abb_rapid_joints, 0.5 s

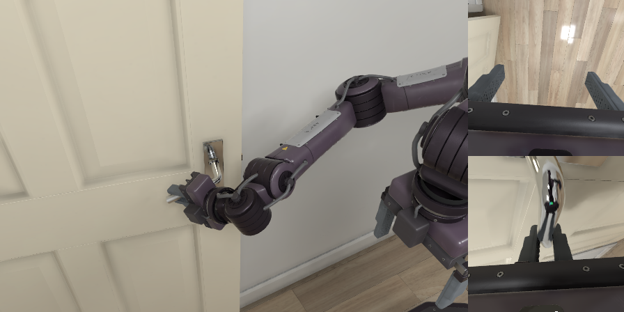R joints 57 40 -59 68 -16 -88 7, 688 -458 990, 34 -83 -44, -32 34 -88, 16. L joints 141 -7 -126 68 -74 62 157, 511 -28 1200, 0 0 -100, 0 100 0, 110. Torso joints 744. Camera 883 184 1746, -33 -64 -70, -89 46 0
T_ROB_R: MoveAbsJ [57.3,40.3,-59.1,68.2,-15.8,-88.4,7.5], vmax, fine, tool0;
T_ROB_R: g_MoveTo 15.8;
T_ROB_L: MoveAbsJ [140.7,-7.3,-125.9,68.0,-74.0,61.5,157.2], vmax, fine, tool0;
T_ROB_L: g_MoveTo 110.0;
Set_torso [744.0];

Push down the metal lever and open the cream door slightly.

T_ROB_R: MoveAbsJ [66.6,31.5,-76.4,60.7,-5.4,-93.0,18.3], vmax, fine, tool0;
T_ROB_R: g_MoveTo 0.0;
T_ROB_L: MoveAbsJ [140.7,-7.7,-126.0,67.6,-74.0,61.7,157.2], vmax, fine, tool0;
